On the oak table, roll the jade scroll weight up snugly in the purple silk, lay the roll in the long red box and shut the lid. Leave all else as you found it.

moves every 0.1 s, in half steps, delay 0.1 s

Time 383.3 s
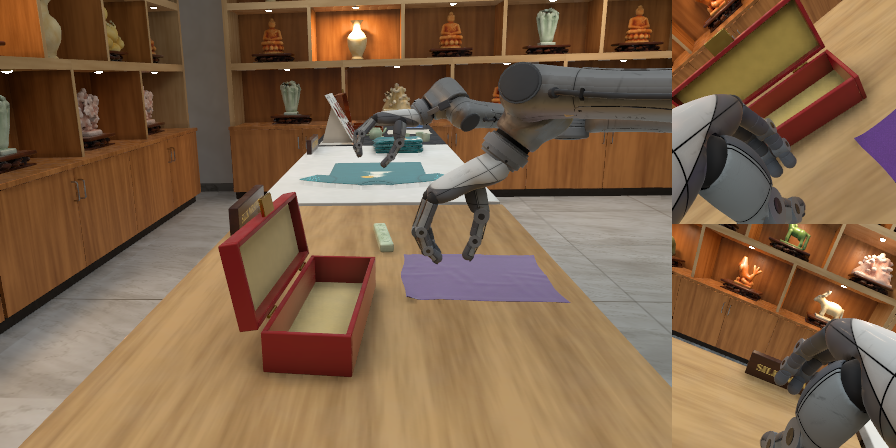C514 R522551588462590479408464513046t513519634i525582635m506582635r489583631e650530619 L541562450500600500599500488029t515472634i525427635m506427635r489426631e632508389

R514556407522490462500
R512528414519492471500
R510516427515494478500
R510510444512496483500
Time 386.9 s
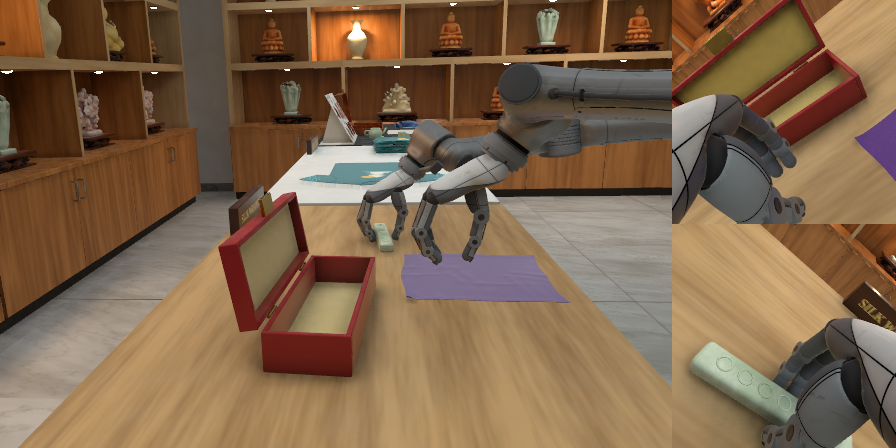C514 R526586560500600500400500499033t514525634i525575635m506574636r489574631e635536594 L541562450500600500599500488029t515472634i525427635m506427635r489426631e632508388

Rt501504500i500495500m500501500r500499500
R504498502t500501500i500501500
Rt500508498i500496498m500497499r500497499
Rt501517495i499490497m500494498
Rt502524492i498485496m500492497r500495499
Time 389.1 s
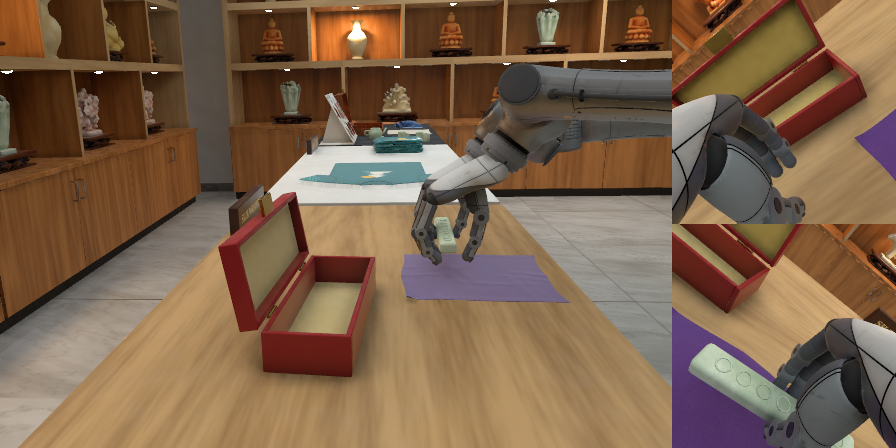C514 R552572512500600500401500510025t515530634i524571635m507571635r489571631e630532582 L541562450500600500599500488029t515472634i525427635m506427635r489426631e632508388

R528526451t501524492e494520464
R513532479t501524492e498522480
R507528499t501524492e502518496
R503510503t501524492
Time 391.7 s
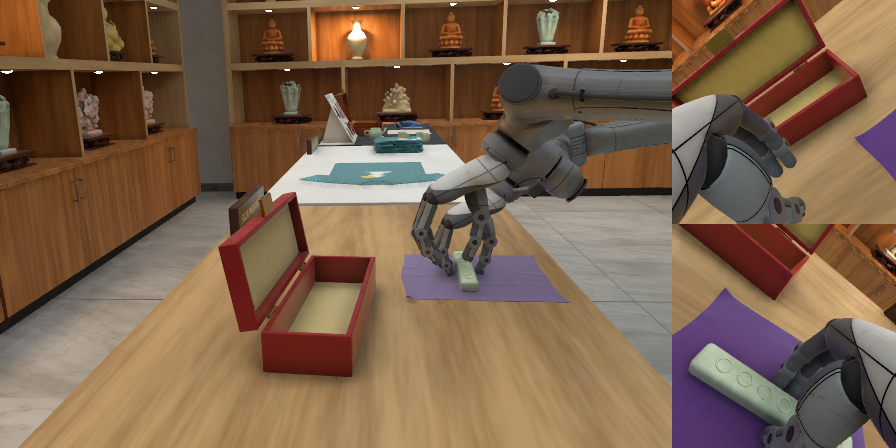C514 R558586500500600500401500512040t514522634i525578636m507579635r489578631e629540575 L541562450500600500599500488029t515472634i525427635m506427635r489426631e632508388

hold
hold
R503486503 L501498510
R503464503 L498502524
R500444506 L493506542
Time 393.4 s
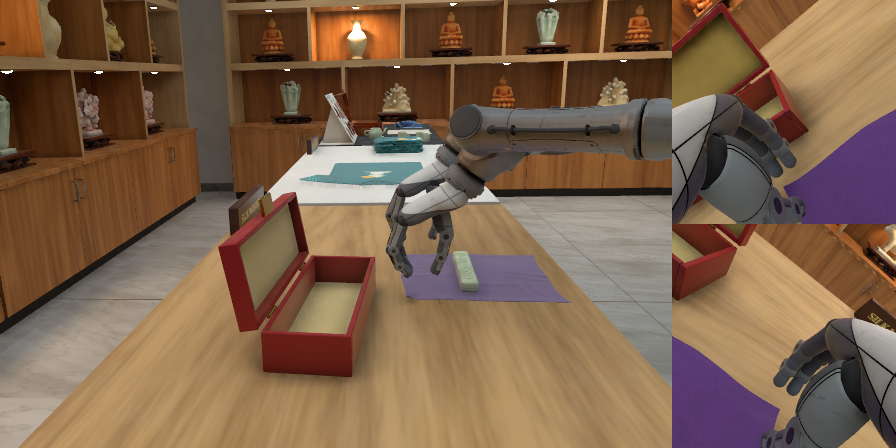C514 R540577528500600500401500512043t514521634i525580636m507580635r489580631e632533586 L535577478500600500599500488029t515472634i525427635m506427635r489426631e620516412

R503498500
L503496500
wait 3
L504496502
hold
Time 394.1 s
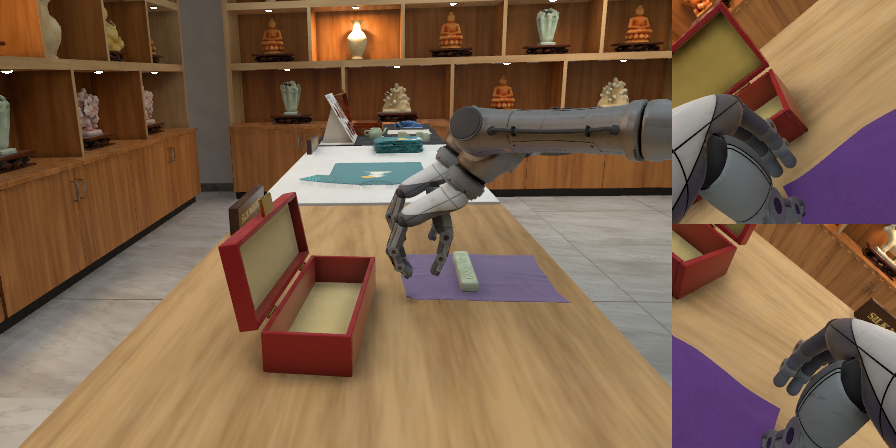C514 R540577528500600500401500512043t514521634i525580636m507580635r489580631e632534587 L535577478500600500599500488029t515472634i525427635m506427635r489426631e620516411

hold
L501498501
R503500500t500503500i500498500m500498500r500498500 L501500501
R504512502t501506500i500495500m500495500r500495500 L503512500
R506526500i500495500r500495500 L504526499
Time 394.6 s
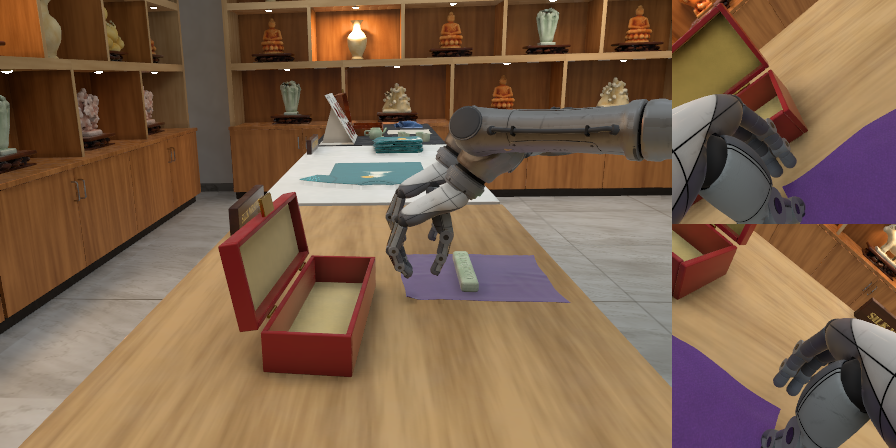C514 R540578528500600500401500512041t514522634i525579636m507579635r489579631e632534586 L535577478500600500599500488029t515472634i525427635m506427635r489426631e620516412

R506532500t501504500i500495500m500495500r500495500e499512496 L503532500
R503530500t500503500i500498500m500499500e500514494 L503530500
R503526503t501510498i500494499m500498499r500499500e500516494 L503526500
R504524502t500501500i500499500m500499500 L504522502
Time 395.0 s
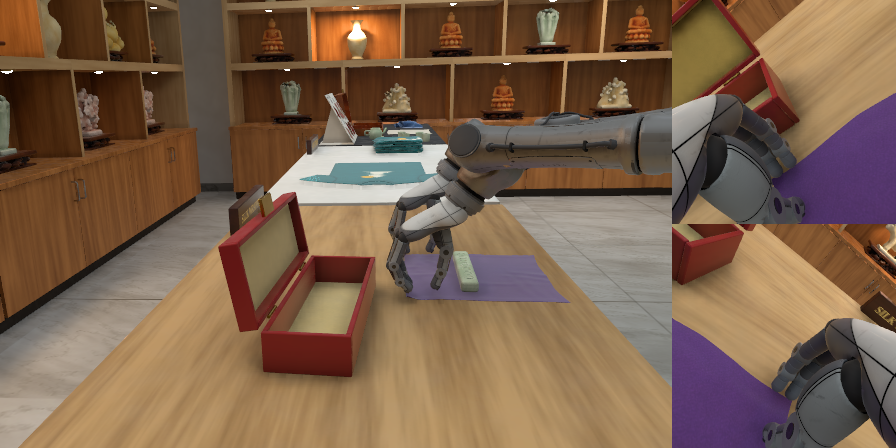C514 R540584528500600500401500512030t515528634i525574636m507575635r489574631e632537587 L535584478500600500599500488029t515472634i525427635m506427635r489426631e620519412

R503512500t500503499i500497499m500498500 L503512500
Rt499496501i500503501m500499501 L503504500
Rt499496501
Ri500504501
R501504501t499496501m500501500 Lt500501500
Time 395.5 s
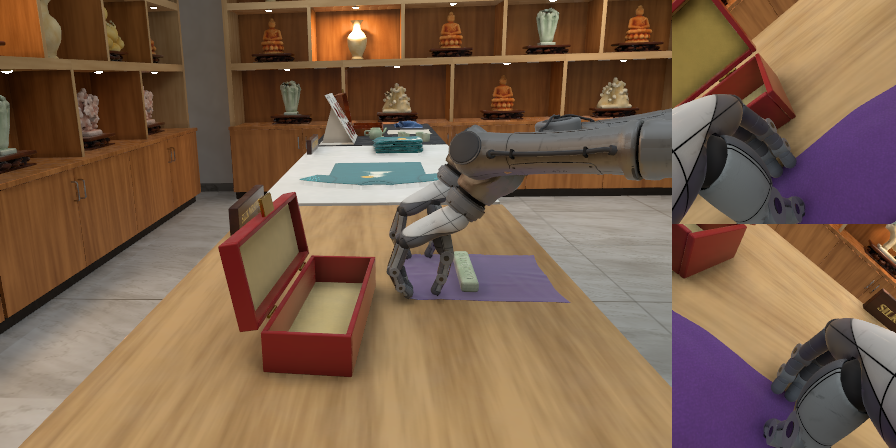C514 R541586528499600500401499512026t515530634i524572635m507573635r489574631e632538587 L535586478500600500599500488028t515471634i525427635m506427635r489426631e620521412

Rt500499501i501500500m500498500r500498500 Lt500499500m500501500r500502500
R504504502t500503500i500496500m500495500r500495500 L504504502t501496500i500504500m500504500r500505500
R506504500t501504500 L506504500
R508504500t501504500i500495500m500495500r500495500 L508504500t501496500i500504500m500504500r500505500
R508504500i500495500m500495500r500495500 L508504500t501496500i500504500m500504500r500505500
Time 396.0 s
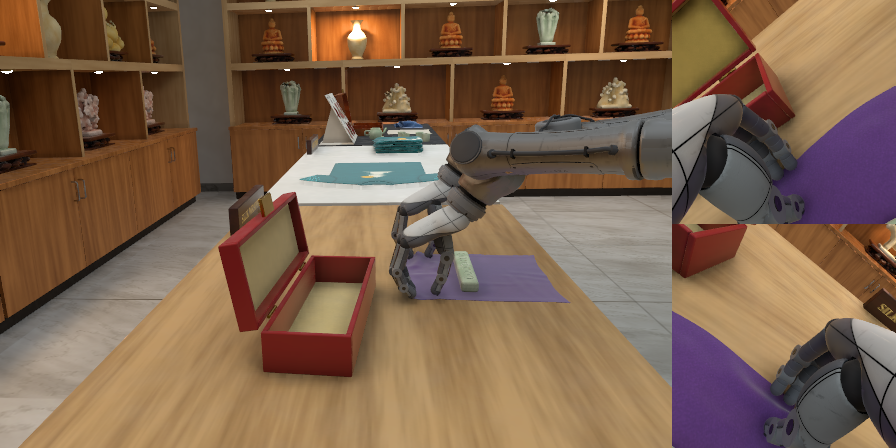C514 R541586528500600500401500512020t516532634i525569635m507568635r489569631e632538587 L536586478500600500599500488023t515469634i525430635m506430635r489431631e620521412

R508504500t500503500i500495500m500495500r500495500 L508504500i500504500m500504500r500505500
R508504500t500503500i500495500m500495500r500495500 L510504499t500497500i500504500m500504500r500505500
R510504499t500503500i500495500m500495500r500495500 L510504499t500497500i500504500m500504500r500505500
R510504499t500503500i500495500m500495500r500495500 L510504499t500497500i500504500m500504500r500505500
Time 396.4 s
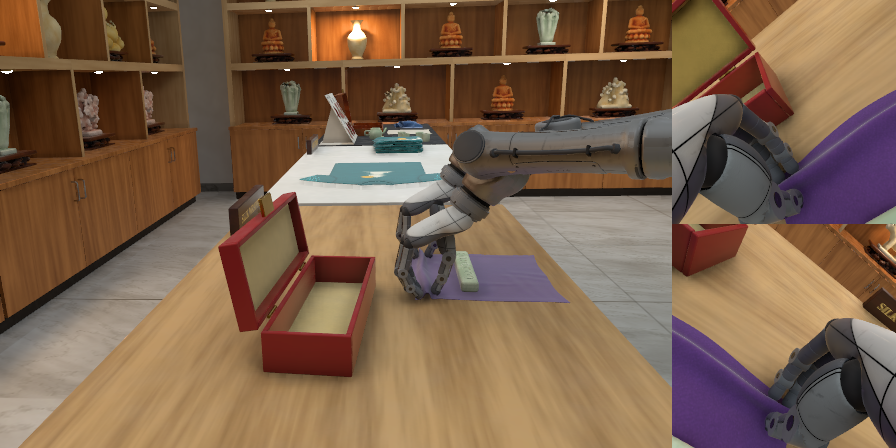C514 R542586528499600500401499512009t516537634i525563635m507562635r489563631e633539588 L537586478500600500599500488013t516464634i525434635m506435635r489437631e621520411

R510504499t500503501i500495500m500495500r500495500 L510504499i500504500m500504500r500505500
R510504499t500503501i500495500m500495500r500495500 L510504499t500498500i500504500m500504500r500505500
R508504500t500503500i500495500m500495500r500495500 L508504500t500498500i500504500m500504500r500505500
Rt501504500i500495499m500495500r500495500 Li500504500m500504500r500505500
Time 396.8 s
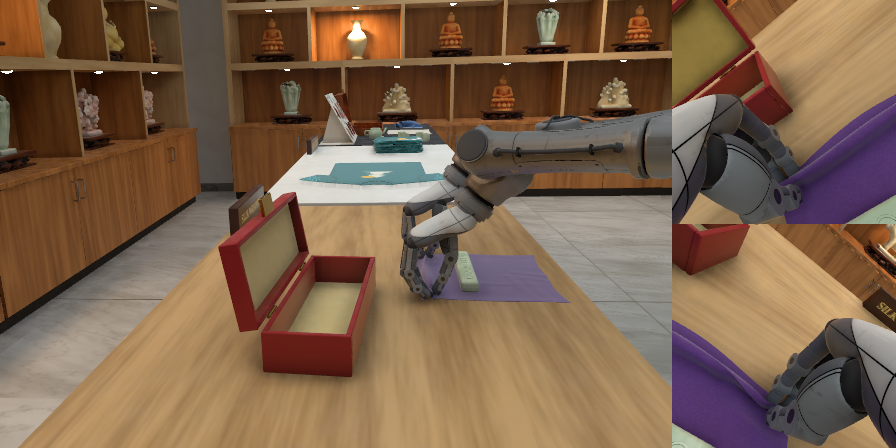C514 R544586527499600500401499512000t517542634i525556636m507556635r489557632e633539589 L538586477499600501599501488004t517460634i525439635m506440635r489443632e621520409

Rt501505500i500495499m500495500r500495500 Lt500498500i500504500m500504500r500505500
R504504502 L503502500t500497500i500504500m500504500
R504504502t501507498i499495499m499497499 Li500505500m500505500
R504502502t502514495i498491497m499494497 L503500500t501496500i500505499m500505500
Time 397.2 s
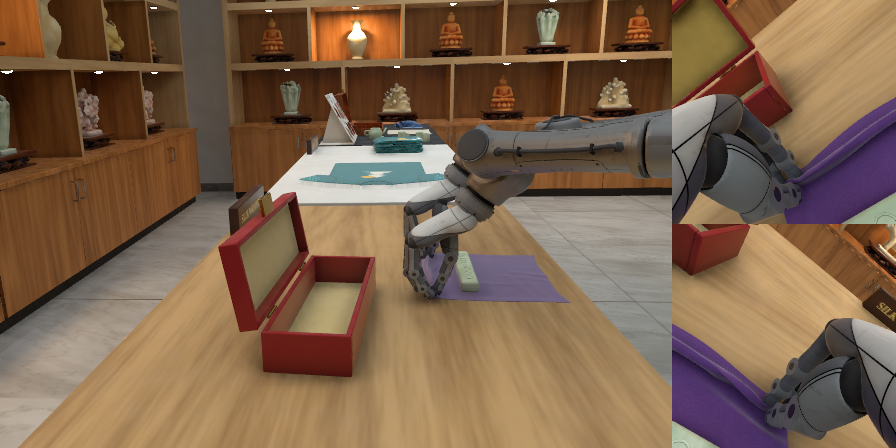C514 R544586527499600500401499512000t517541636i526555636m507554637r489552632e633539589 L538586477500600501599500488000t517460634i525443636m506445635r489448632e621520409

R506494500t502519493i497489495m499493496 L507492502t501495500i500501499
R508484500t502518494i497489496m500493497 L511484500t501493498i499504498m500501499
R511476500t502518494 L513476499t501488496i498507498m500503498
R513474499t502518494i496490496 L511472497t502484494i498510497m499505497
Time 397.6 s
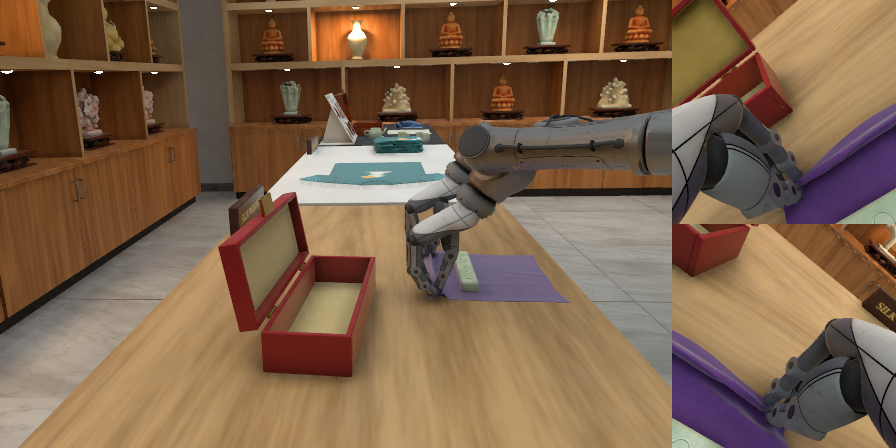C514 R545584527500600500401500512000t517542635i527554636m507553636r489551632e633538589 L539584477500600500599500488000t517459635i525445635m507446636r489449632e621519409

R511476500t502518494 L510476499t502484495
R508482500t502518494 L508482500t502484495
R506488500t502518494 L506488500t502485495
R503494500t502518494 Lt502485495
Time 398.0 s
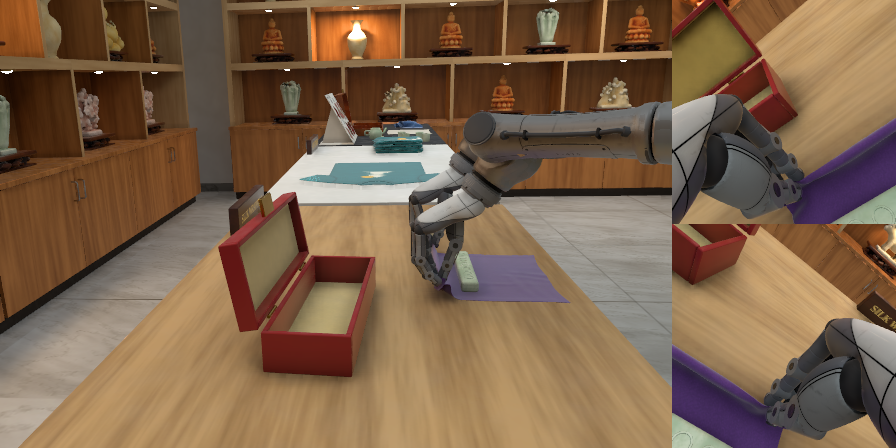C514 R547580527500600500401500512000t517542635i526554636m507553636r489551632e633536591 L541580477500600500599500488000t517458635i526446636m506447635r489449632e622516407

Rt502518494 Lt502485495
Rt502518494 Lt502485495
Rt502518494 Lt502485495
Rt502517494 Lt502485495
Rt502517494 L501500501t502485495
Rt502517494 Lt502485495
Rt502517494 Lt502485494
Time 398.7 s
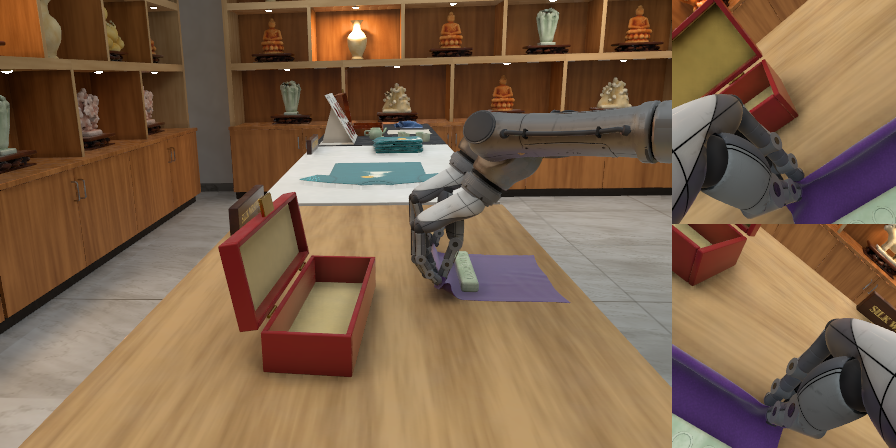C514 R547580527500600500401500512000t517543635i526554636m507553636r489551632e633536591 L541580477500600500599500488000t517458635i526446636m506447635r489449632e622516407

Rt502517494 Lt502485494
Rt502517494 Lt502485495
Rt502517494 Lt502485495
Rt502517494 Lt502485495
Rt502517494 Lt502485495
R511494500t502517494 L511492500t502485495
R526484498t502517494 L528484498t502485495
R541478497t502517494 L543478495t502485495
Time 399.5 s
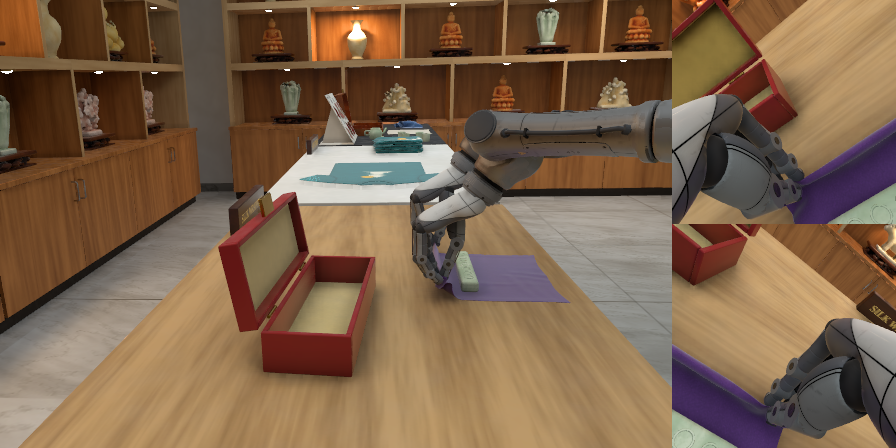C514 R548580527500600500401500512000t517543635i526554636m507553636r489551632e633536591 L542579477500600500599500488000t517458635i526446636m506447635r489449632e622515407

R551480496t502517494e507494519 L550480494t502485495
R555490494t502517494e508496520 L552490494t502485495
R555500494t502517494e508504517 L555500494t502485495
R552510494t502517494e507512513 L551508496t502485495
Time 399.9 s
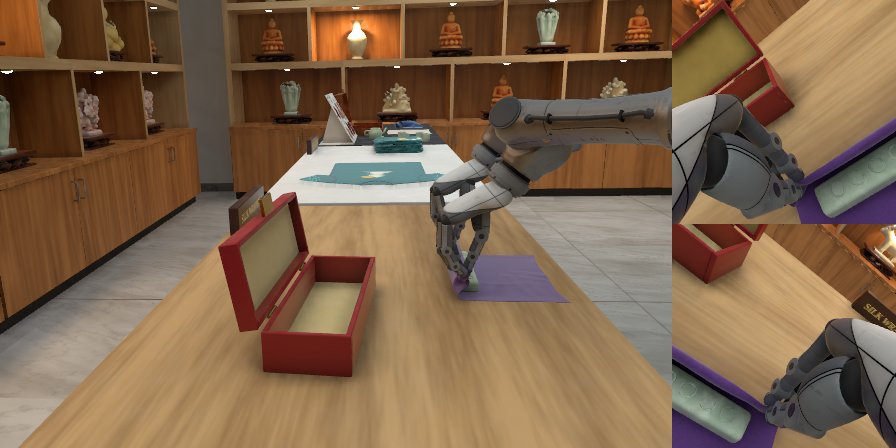C514 R558576526499600500401499512000t517543635i526554636m507553636r489551632e635535596 L553576476499600500599501488000t517458635i526446636m506447635r489449632e625512401

R547514494t502517494e508510514 L545512496t502485495
R537518498t502517494e505512509 L537518498t502485495
R524520499t502517494 L526520498t502485495
R514518498t502517494 L514518498t502485495
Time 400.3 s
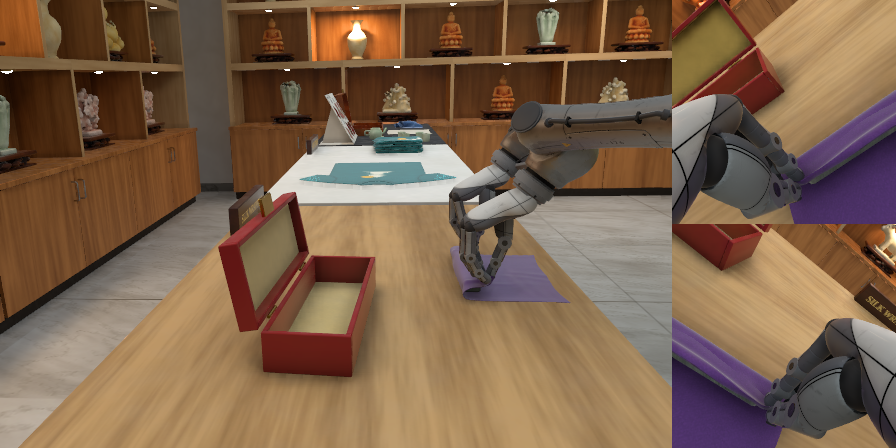C514 R567580525499600500401499512000t517543635i526554636m507553636r489551632e637537600 L561580475499600500599501488000t517458635i526446636m506447635r489449632e628511396

R507510499t502517494 Lt502485495
Rt502517494 L503502500499500499500t502485495
Rt502517494 Lt502485495
Rt502517494 Lt502485495
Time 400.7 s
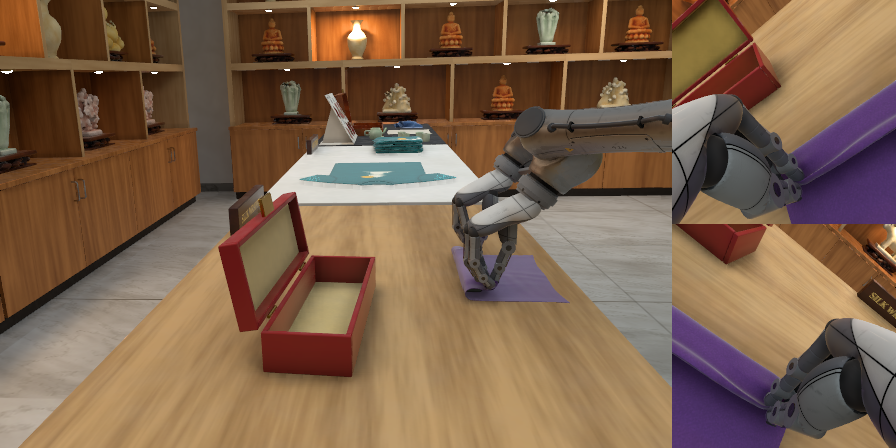C514 R568582525500600500401500512000t517543635i526554636m507553636r489551632e638538600 L562581475500600500599500488000t517458635i526446636m506447635r489449632e628512395

Rt502517494 Lt502485495
Rt502517494 Lt502485495
Rt502517494 Lt502485495
R500500500t502517494 Lt502485495
Rt502517494 Lt502485495
Rt502517494 Lt502485495
Rt502518494 Lt502485495
R503498500t502517494 L503502500t501485495
R507498499t501510496i498496498m499500498r500505500 L506502500t501492497i498503499m501499499r500495500
R510498499t499496498i500509500m500512500r500511500 L510500499t499504499i500490501m501488500r500489500
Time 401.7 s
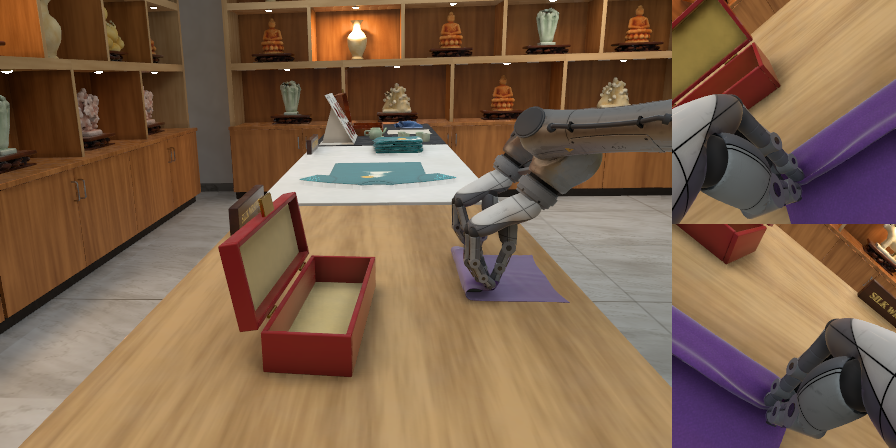C514 R568582525500600500401500512000t517543635i526554636m507553636r489551632e638538600 L562581475500600500599500488000t517458635i526446636m506447635r489449632e628512396

R513498499t498487499i499512499m499515500r500524502 L513500499t498513500i500483500m501479502r500480500
R513496499t497484499i500517500m500519500r500517501 L513498499t498515500i500483500m500483500r500485500
R513492499t498488500i500514500m500511499r500511499 L511492500i499485499
R511488500t499495500 L511486500t499504500i499489499r500495500
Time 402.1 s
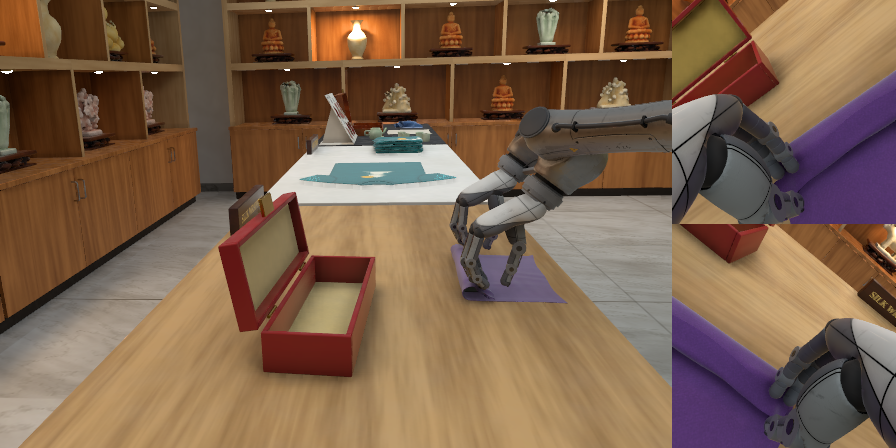C514 R570581524500600500401500512023t515530634i525568635m506571636r489573633e638539600 L565581474500600500599500488024t515470634i525431636m507428636r489430631e628512395

R511474500i500505500 L513472499i499492499m500499500
R516460499i500501500 L517460498i500499500
R535466497i500499500 L533466497i500503501
R554484496 L552482497i500505501
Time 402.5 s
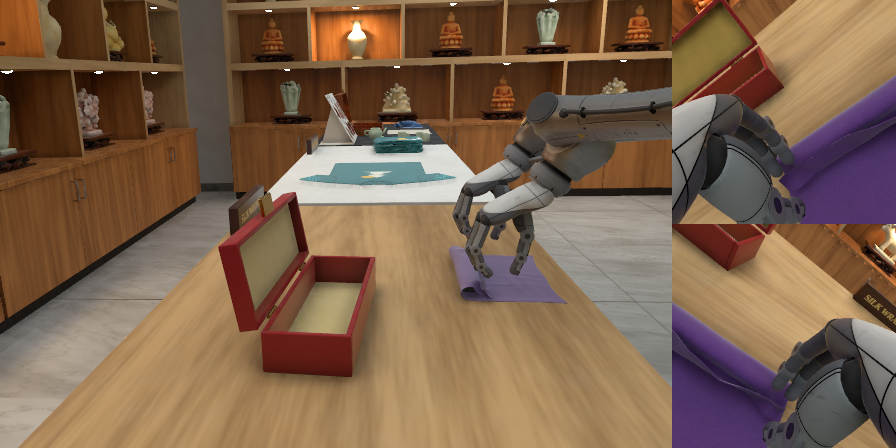C514 R573576524499600500401500512030t515528634i525575635m507573635r489574631e638536601 L567575474500600500599500488031t515472634i524423635m507427635r489426631e630509393

R570500492e508502514 L568500493
R575508492 L575510492
R567512492 L567512492
R550510494 L548508496
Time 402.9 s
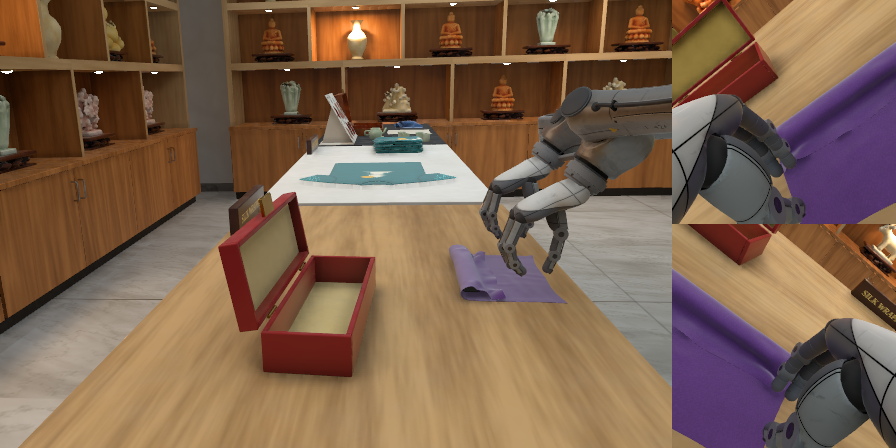C514 R587576522499600500401499512029t515528634i525573635m507573635r489574631e640536604 L581576472499600500599501488029t515472634i524427636m507427635r489426631e633506388

R527506496 L526504498
hold
hold
hold
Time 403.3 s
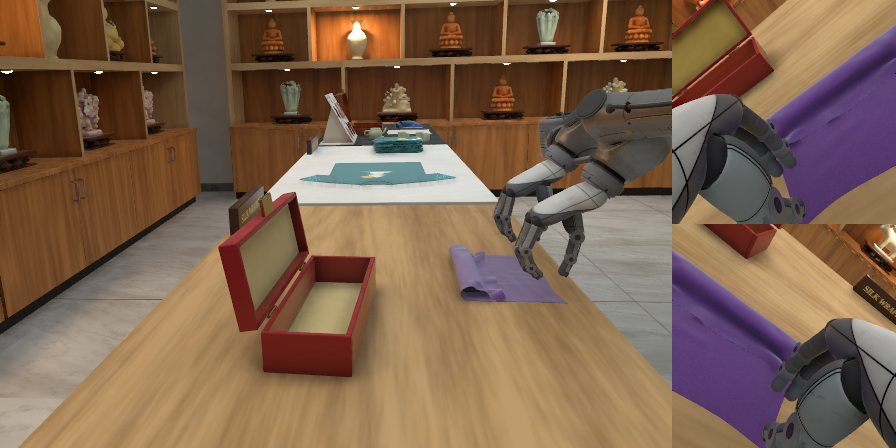C514 R592577522500600500401500512029t515528634i525573635m507573635r489574631e640538605 L586577472500600500599500488029t515472634i524427636m507427635r489426631e634506386

R499512501 L500512503
R494528503 L496526501
R494534503 L493534501
R496530501 L496530501
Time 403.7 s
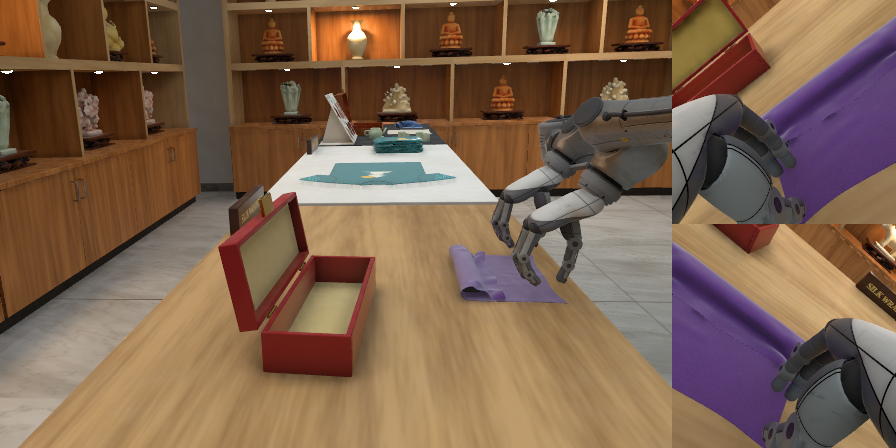C514 R591581522500600500401500512029t515528634i525573635m507573635r489574631e641540605 L585581472500600500599500488029t515472634i524427636m507427635r489426631e634508387

R500526500 L500526500
R503522500 L503522500
R503512500 L504514502
hold
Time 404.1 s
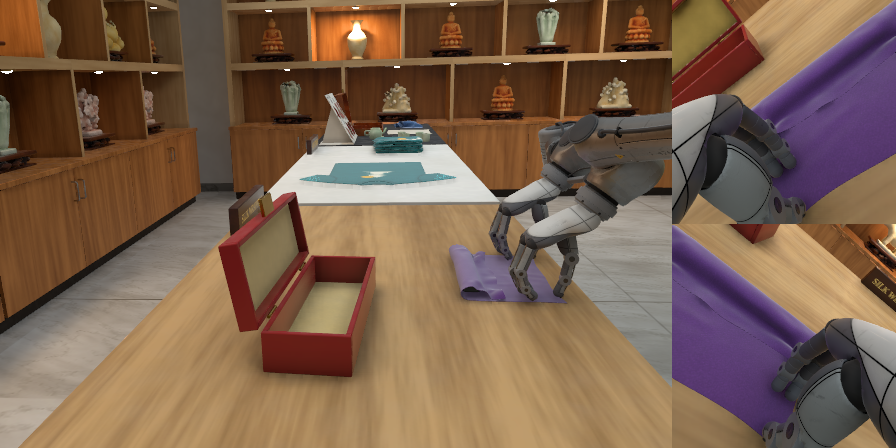C514 R590586522500600500401500512029t515528634i525573635m507573635r489574631e641544605 L584586472500600500599500488029t515472634i524427635m507427635r489426631e633511387

Li501500500
hold
Rt500501500i500499500m500499500r500499500 Lt500498500i501502500m500502500r500502500
R499502501t501504500i500495500m500495500r500496500 L500504500t501495500i500505500m500505500r500505500
R496502501 L497504500r500505500
R496502501i500495500m500495500r500496500 L496504501t501494500i500506500m500505500r500506500
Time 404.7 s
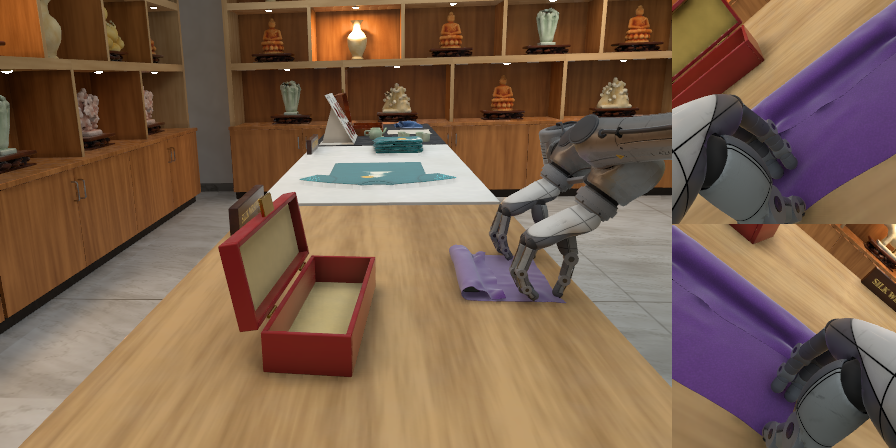C514 R590586522500600500401500512026t515529634i525571635m507571635r489572631e641544605 L584586472500600500599500488024t515470635i525429636m507430635r489429632e632512388

R496502501t501504500i500495500m500495500r500495500 L496504501t501495500i500506500m500505500r500506500
R496502501i500495500m500495500 L494504500t501494500i500506500m500505500r500506500
R494502500t501504500i500495500m500495500r500495500 L493504501t501493500i500506500m500505500r500506500
R494502500t501504500i500494500m500495500r500495500 L494504500t501493500i500506500m500505500r500506500
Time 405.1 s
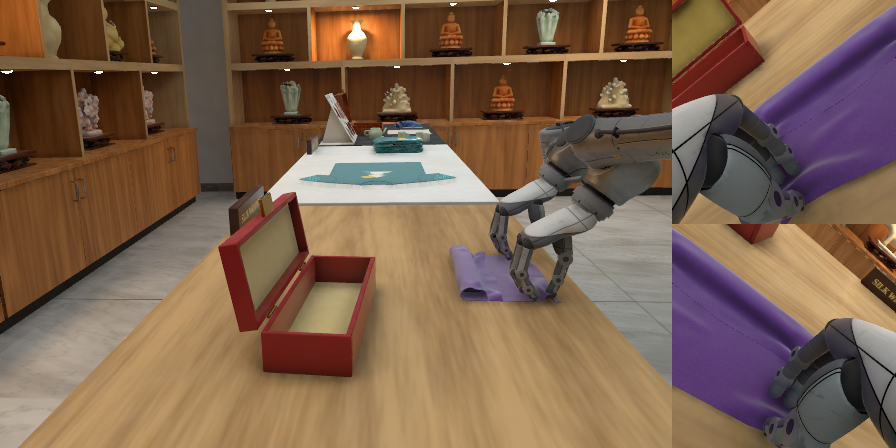C514 R589586522500600500401500512017t516532634i525565636m507565635r489566631e641544604 L583586472500600500599500488014t516466635i525436636m507436635r489437632e632512388

R493502501t501504500i500495500m500495500r500495500 L494504500t501492499i500506500m500505500r500506500
R494502503t501504500i500494500m500495500r500495500 L492506500t502490499i500507500m500505500r500506500
R496502501t501504500i500494500m500495500r500495500e497494497 Lt502491499i500507499m500505500r500506500
R496502501t501505500i500494500m500495500r500495500 L497504500i500506499m500505500r500506500
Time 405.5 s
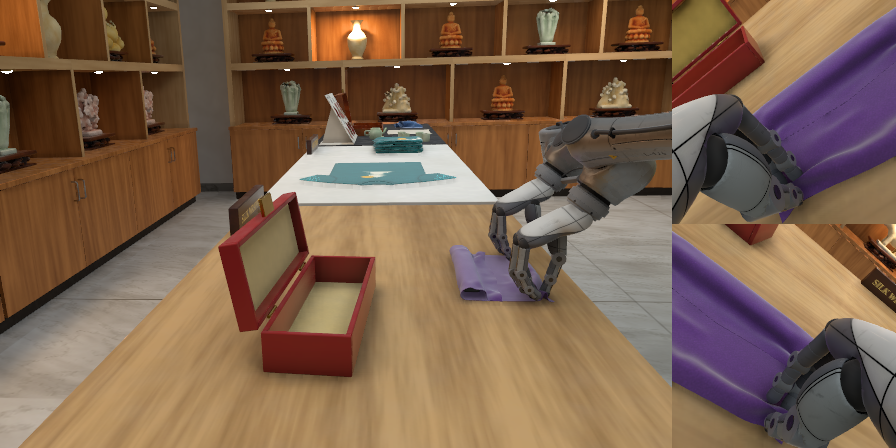C514 R587586522500600500401500512006t516536634i525559636m507559635r489560631e641544604 L582586473501600500599499488002t517461635i525444636m507442636r489444632e632512389

Rt501505500i500494499m500495500r500495500 L497504500t501491499m500506500
Rt501505500i500495499m500494500r500495500 Lt502491499m500505500
Rt501507500r500495500 Lt501492498i499502499m500501499
Rt501508499 L499504499t502487496i498506498m500504498
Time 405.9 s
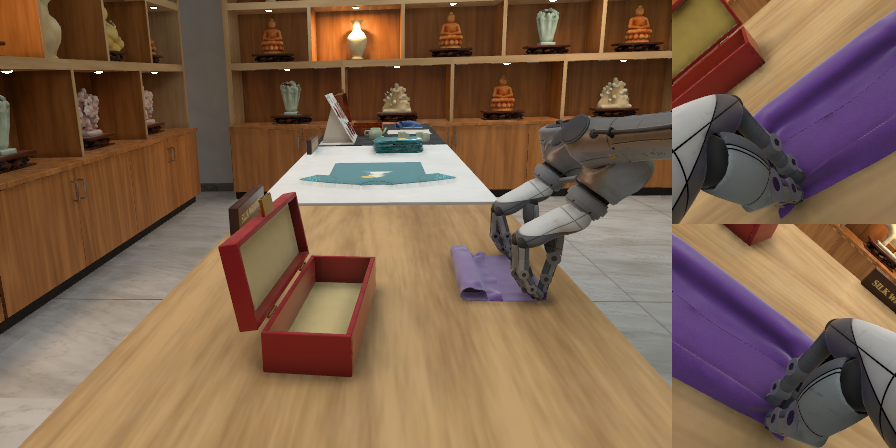C514 R587586522500600500401500512000t516538635i526553635m507553636r489554631e641543604 L581586473500600500599500488000t517459636i526446636m507446637r489449632e632512389

R500500500t501506498i499497499 L499500499t502482494i497509497m499506497
R499492501t502512496i498495498m499496498 L497492500t503479493i497511496m499507497e498492504
R496484501t502517494i497492497m499494497 L494484500t503479493
R496476501t502519494i497491497 L494476500t503479493
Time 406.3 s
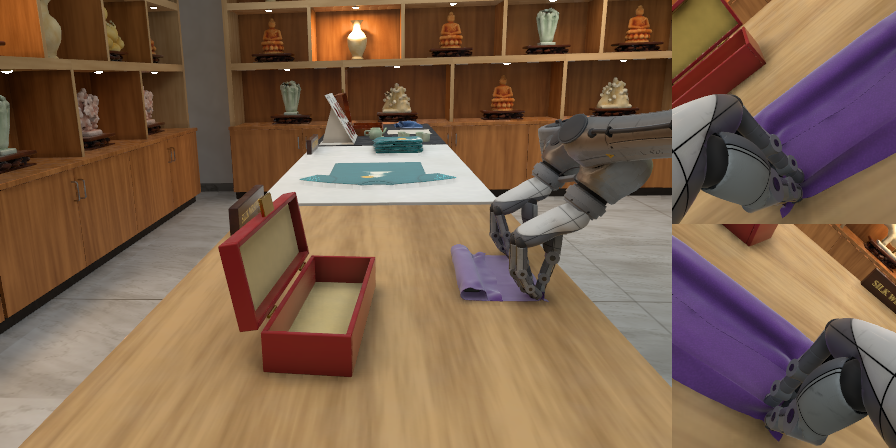C514 R586585522500600500401500512000t517539635i525553635m507553636r489551631e641542604 L580585473500600500599500488000t517458636i526446636m506447636r489449632e632511389

R496474501t502519494 L496474501t502480493
R494476503t502519494 L496476501t502480493
R494480503t502518494i497490496 L496482501t502480493
Rt502518494 L497488500t502480493
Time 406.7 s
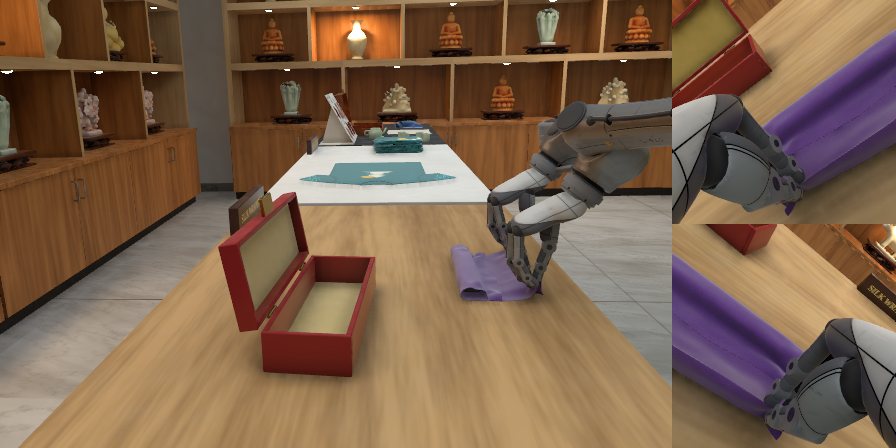C514 R585581523500600500401500512000t517540635i526553635m507552636r489551631e640540604 L579580473500600500599500488000t517458636i526446636m506447636r489449632e632509389

Rt502518494 Lt502480493
Rt502518494 Lt502480493
Rt502518494 Lt502480493
Rt502518494 Lt502480493
R500496500t502518494 L500496500t502480493
R489482503t502518494 L489484503t502480493
R474468505t502518494 L476468504t502480493
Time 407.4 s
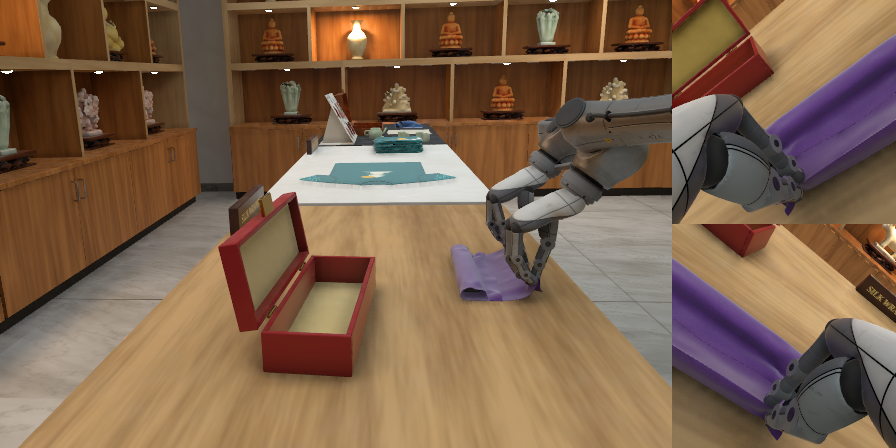C514 R584580523500600500401500512000t517540635i526553635m507552636r489551631e640539604 L578579473500600500599500488000t517458636i527446636m506447636r489449632e632508389

R464460506t502518494 L464460506t502480493
R457460505t502518494 L457460505t502480493
R450468506t502518494 L452468507t502480493
R446476507t502518494 L447478508t502480493
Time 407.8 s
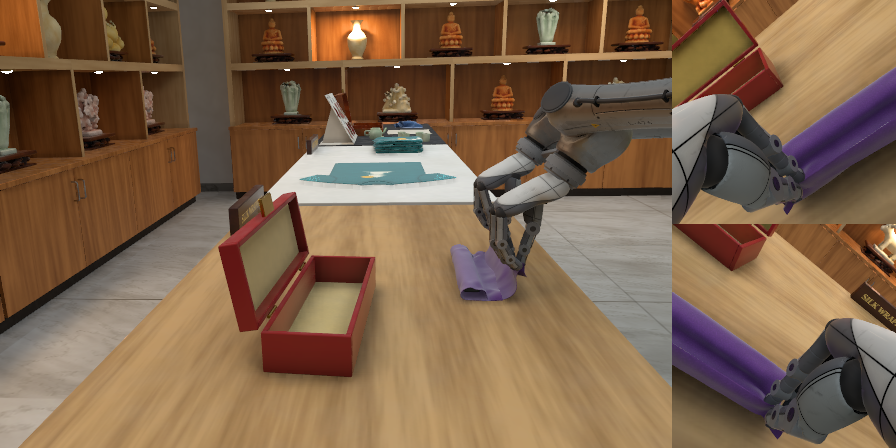C514 R577573523500600500401500512000t517540635i526553635m507552636r489551631e638534602 L571572474500600500599500488000t517458636i527446636m506447636r489449632e631506391

R445488508t502518494e491484484 L443488507t502480493
R445498508t502518494 L443498507t502480493
R447508508t502518494 L448508506t502480493
R450516509t502518494 L450518506t502480493
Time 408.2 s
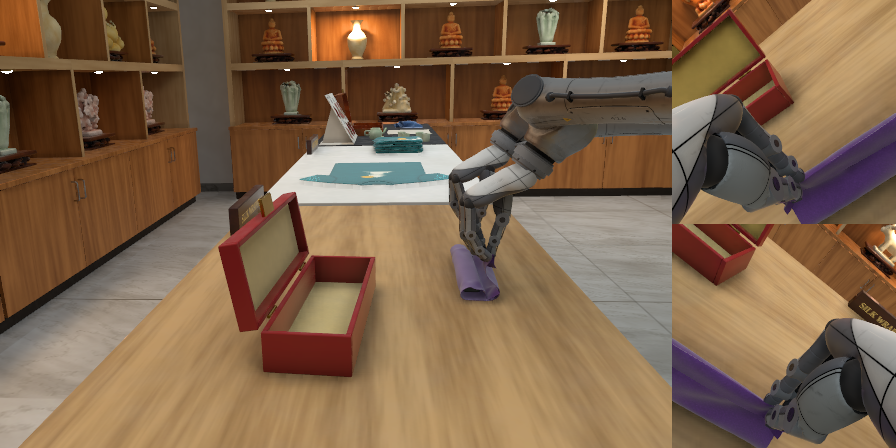C514 R564570525501600500401501512000t517540635i526553635m507552636r489551631e636531598 L559570475501600500599499488000t517458636i527446636m506447636r489449632e628507397

R455522507t502518494 L455522504t502480493
R459526506t502518494 L460526505t502480493
R465528503t502518494 L466528505t502480493
R469530505t502518494 L470530503t502480493
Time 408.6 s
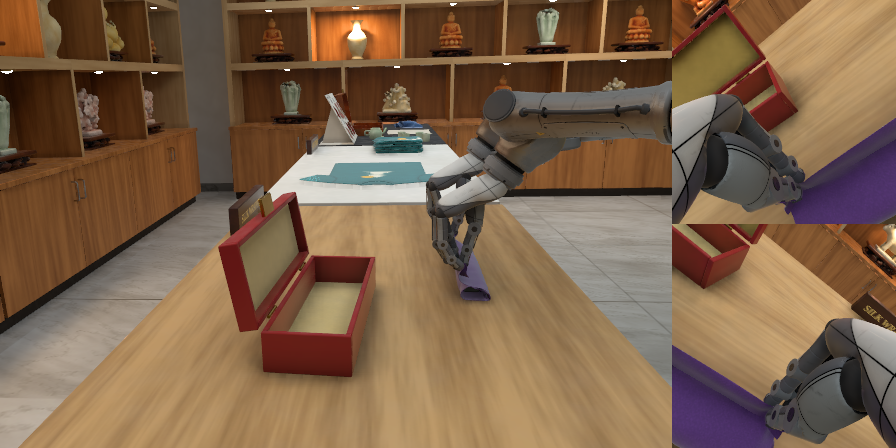C514 R554574526501600500401501512000t517540635i526553635m507552636r489551631e634533594 L548574476501600500599499488000t517458636i527446636m506447636r489449632e624511403

R477532505t502518494 L477530502t502480493
R486534502t502518494 L484532501t502480493
R491532503t502518494 L491530503t502480493
R496528501t502518494 L496528501t502480493
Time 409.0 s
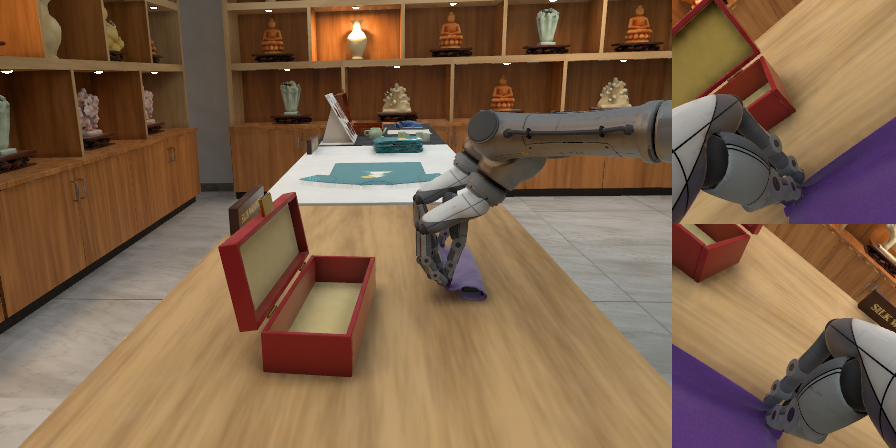C514 R548581527500600500401500512000t517540635i526553635m507552636r489551631e634537591 L543581477501600500599499488000t517458636i527446636m506447636r489449632e622516406

R499516501t502518494 L500516500t502480493
R501506501t502518494 Lt502480493
Rt502518494 L501498501t502480493
Rt502518494 Lt502480493
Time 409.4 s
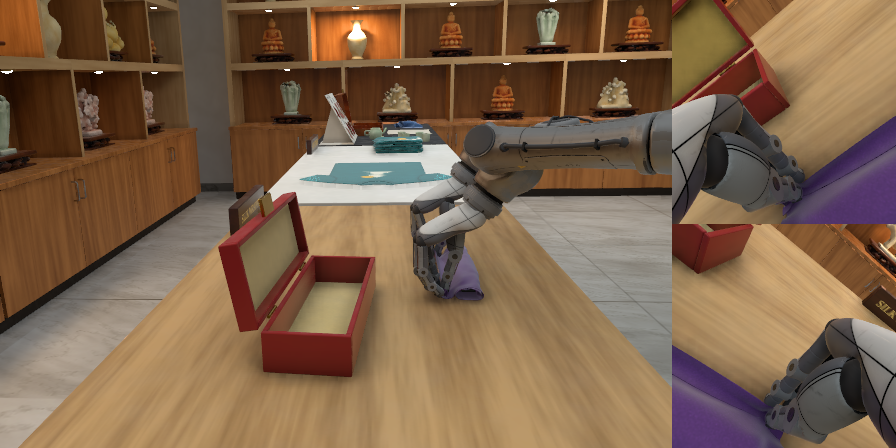C514 R547585527500600500401500512000t517540635i526553635m507552636r489551631e634539591 L542585477500600500599500488000t517458636i527446636m506447636r489449632e622518407

Rt502518494 Lt502480493r500499500
R496498501t501510496i499498499m500502499r500507501 L497498500t501489496i498502499m500498499r500493500
R491498503t499495499i500513501m500510499r500514501 L493498501t499506498i500489501m500486500r500484501
R489496503t498485499i501523501m500522499r500524501 L490498501t497518499i500478500m500480501r500475500
